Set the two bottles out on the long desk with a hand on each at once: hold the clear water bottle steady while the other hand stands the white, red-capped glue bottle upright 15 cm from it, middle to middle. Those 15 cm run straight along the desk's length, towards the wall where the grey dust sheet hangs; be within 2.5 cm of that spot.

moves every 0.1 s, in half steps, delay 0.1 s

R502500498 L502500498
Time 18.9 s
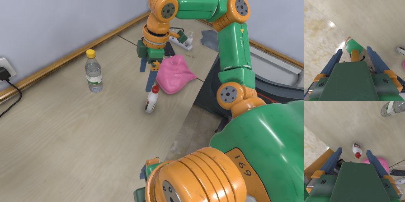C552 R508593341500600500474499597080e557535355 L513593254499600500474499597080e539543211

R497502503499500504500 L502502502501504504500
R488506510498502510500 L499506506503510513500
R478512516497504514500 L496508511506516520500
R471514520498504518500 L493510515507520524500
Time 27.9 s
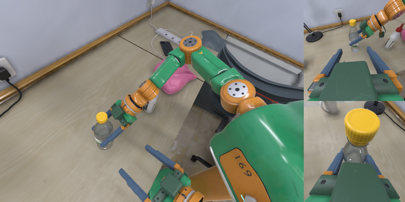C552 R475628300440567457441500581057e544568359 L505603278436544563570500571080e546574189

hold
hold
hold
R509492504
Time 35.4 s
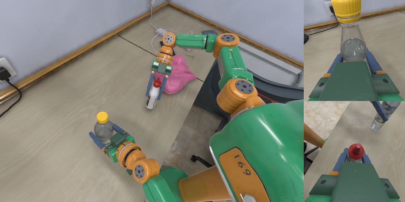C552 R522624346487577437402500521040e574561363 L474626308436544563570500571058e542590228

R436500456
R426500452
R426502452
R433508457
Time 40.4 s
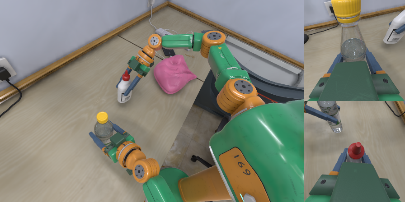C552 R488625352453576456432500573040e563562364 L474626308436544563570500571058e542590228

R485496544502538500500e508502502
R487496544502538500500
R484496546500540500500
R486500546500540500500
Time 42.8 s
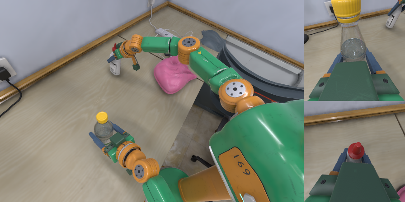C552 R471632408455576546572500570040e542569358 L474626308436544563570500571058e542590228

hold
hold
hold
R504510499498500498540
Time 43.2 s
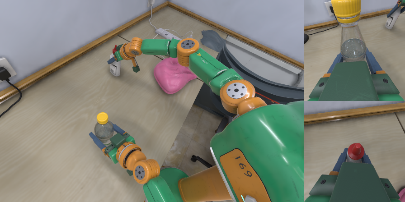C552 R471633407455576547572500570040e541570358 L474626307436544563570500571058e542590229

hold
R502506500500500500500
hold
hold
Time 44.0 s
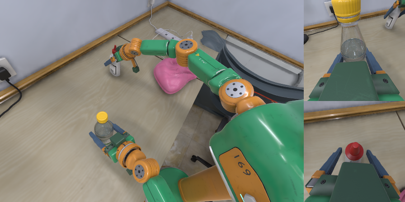C552 R471634408455577546572500569080e541570358 L474626308436544563570500571058e542590228

hold
R503496495
hold
hold
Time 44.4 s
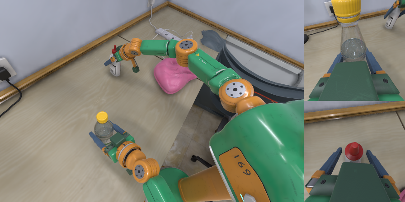C552 R471634407455577546572500570080e541570358 L474626308436544563570500571058e542590228

hold
L502498498500500500522
hold
hold
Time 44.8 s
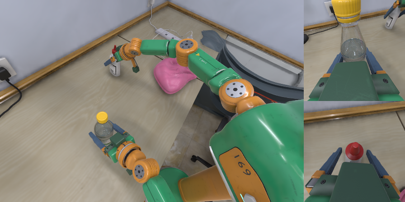C552 R471634407455577546572500570080e541570358 L474626308436544563570500571071e542590228

L505500497
R510488492 L512496490
R520472482 L525486477
R531452470 L538472463
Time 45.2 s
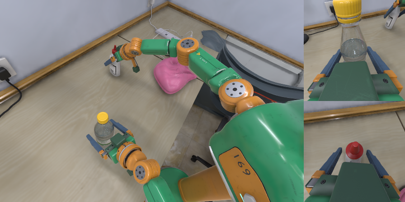C552 R472632406455577546572500569080e544568359 L476625306436544563570500571080e542591225

R539434461 L552462450
R543424454 L559456443
R542418448502496502500 L562454440
R536438436505490507500 L562450438
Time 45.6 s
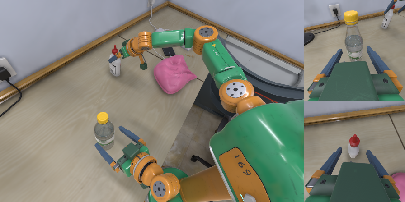C552 R480617397454576546571500570080e556556363 L487616295436544563570500571080e544592209

R525476419505480515500 L565446436
R518508404506472520500e547488500 L565446436
R514522397506468522500e536506502 L562448440
R510524396506468522500e528518504 L554456450e521484451
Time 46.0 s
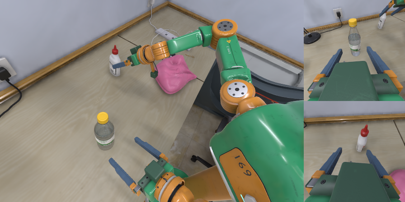C552 R484615381440568542560504580080e565552363 L499607283436544563570500571080e547590198

R510522396506466522500 L541466460
R510520396505466524500 L528478473
R512516396505466524500
R512512394505468524500
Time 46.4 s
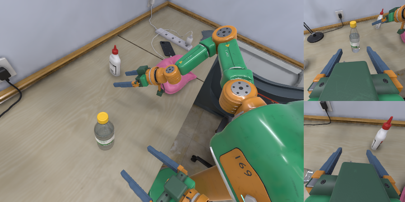C552 R486620360422555529539508592080e569556363 L506600276436544563570500571080e551587189

R512508396508468522500
R510504394508466522500 L502500498
R513502392507466524500e431526498
R515500393507466524500e416532490
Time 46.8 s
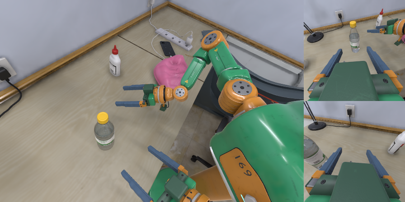C552 R489621339409541512516508598080e564562364 L506600276436544563570500571080e551586189

R517500393506466522500
R516498395506468522500
R516496403506470520500e448552475
R516496415506474518500e472550480
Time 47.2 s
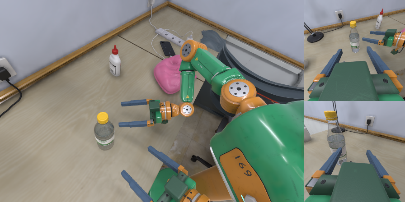C552 R492621318404526492493504600080e547570360 L506600276436544563570500571080e551586189

R514496435505480515500e481538484
R509496457504486511500
hold
R502500492
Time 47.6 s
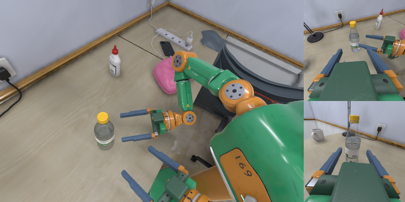C552 R494620306403517480480500598080e542578356 L506600276436544563570500571080e551586189

hold
hold
R482504490
R461508481
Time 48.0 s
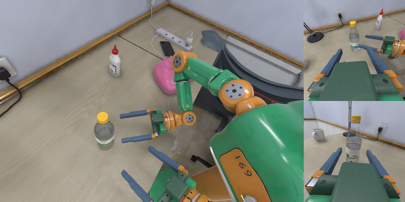C552 R493621306403517480480500598080e542579356 L506600276436544563570500571080e551586189

R445510478
R443510482
R442510486
R446510486
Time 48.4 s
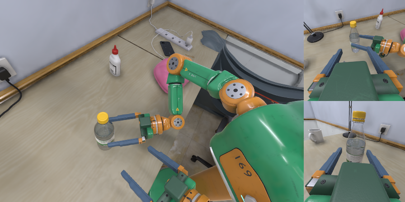C552 R481623302403517480480500598080e538581353 L506600276436544563570500571080e551586189

R459506489
R473504492
R487502495
hold
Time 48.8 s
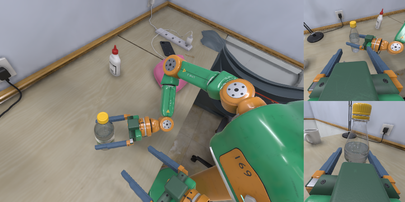C552 R473624300403517480480500598080e534582350 L506600276436544563570500571080e551586189

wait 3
R502500500
R502500502
hold
R502500500
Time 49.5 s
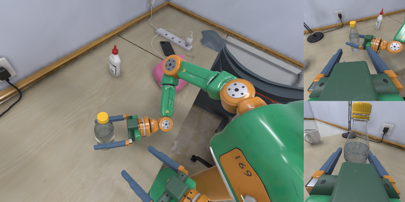C552 R473624300403517480480500598080e535581351 L506600276436544563570500571080e551586189

hold
R502500498
R502500498500498500473
hold
hold
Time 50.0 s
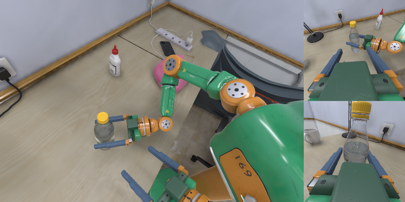C552 R473625301404517480479500598066e535581351 L506600276436544563570500571080e551586189

hold
R503494497
R503474497
R502454498500500500496
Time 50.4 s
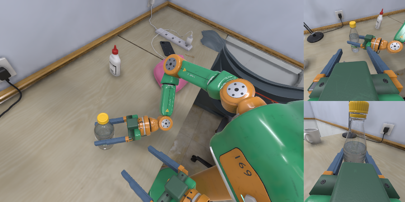C552 R473625300404517479479500598057e535581351 L506600276436544563570500571080e551586189

R504452499
R504460499
R502476498
hold
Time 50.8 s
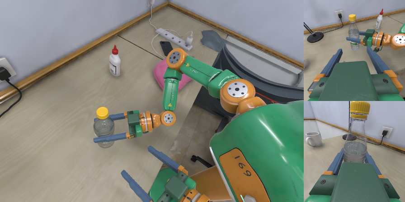C552 R473616301404518479479500598057e537576354 L506600276436544563570500571080e551586189

hold
hold
hold
hold
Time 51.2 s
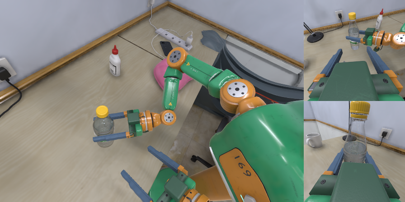C552 R473616300404518479479500598057e537577354 L506600276436544563570500571080e551586189

R492498527500506500500
R481498559500514500500
R473496588500520502500
R470496602500522502500
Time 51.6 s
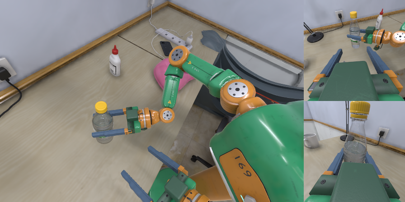C552 R471616306403518483483500599057e539575356 L506600276436544563570500571080e551586189

R467496609500524500500
R466496611500524500500
R466496611500524500500
R467496607500524500500
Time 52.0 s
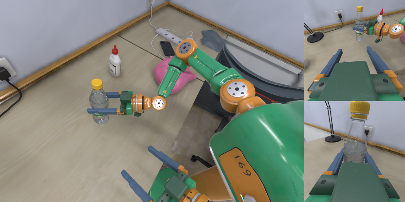C552 R462616331401517500500500600057e545570359 L506600276436544563570500571080e551586189

R470496604500524500500
R473498600500524500500
R473498597500522500500
R475500587500520500500
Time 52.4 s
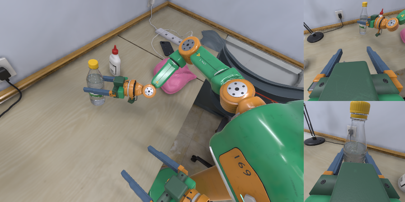C552 R455616353403517516516500599057e545569360 L506600276436544563570500571080e551586189

R479502579500518500500
R482506568500516500500
R486512556500514500500
R491518543500512500500e474514486
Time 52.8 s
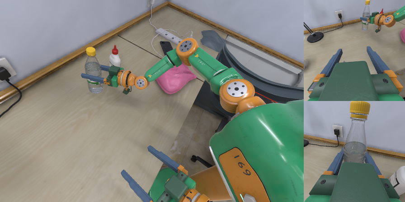C552 R450617369405517527527500596057e542571358 L506600276436544563570500571080e551586189

R497524524
R500524508
R502524498
R503518497
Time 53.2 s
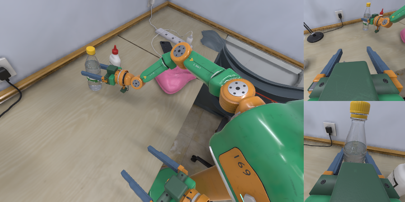C552 R449622373406517531531500595057e539574356 L506600276436544563570500571080e551586189

hold
R504500499
hold
hold
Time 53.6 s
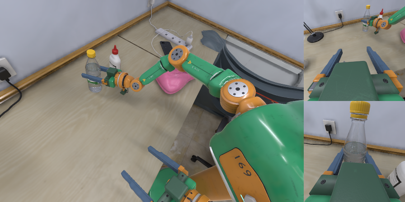C552 R449624373406517531531500595057e538575355 L506600276436544563570500571080e551586189

R502502498500500500523
hold
hold
hold
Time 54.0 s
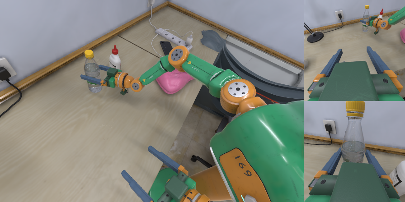C552 R449625373406517531531500595080e538575355 L506600276436544563570500571080e551586189

R513494495
R533490489
R555488481
R572482477
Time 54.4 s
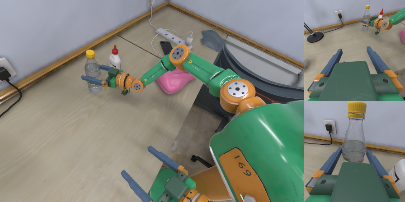C552 R453624372406517531531500595080e541573357 L506600276436544563570500571080e551586189

R585476473
R590468470502500500500
R582468470
R564472477
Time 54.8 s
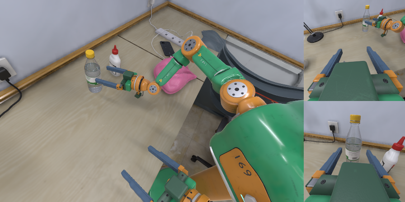C552 R470619366407518531532500595080e551565362 L506600276436544563570500571080e551586189

R540482486
R518490494
hold
hold
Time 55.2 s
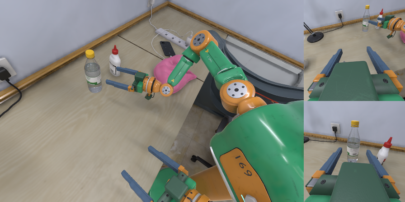C552 R477616364407517531531500595080e554563363 L506600276436544563570500571080e551586189

hold
hold
hold
hold
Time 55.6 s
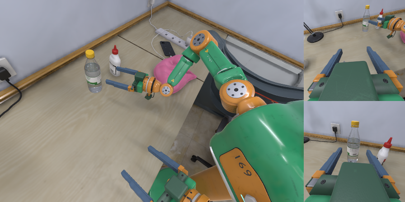C552 R477616364406517531531500595080e554563363 L506600276436544563570500571080e551586189

hold
hold
hold
hold
